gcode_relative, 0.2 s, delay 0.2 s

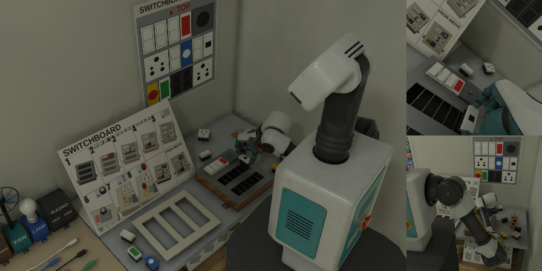R 383 -319 89, 0 1 -100, 99 -13 0, 24, tips 15 19 124, 15 73 125, 6 45 63, -10 43 56, -22 42 51. Base. Camera -187 604 1051, 50 -60 -63, -77 -64 0

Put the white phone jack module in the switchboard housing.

G91 G1 X0.0 Y0.2 Z-5.0 A0.0 B0.0 C0.0 S9.5
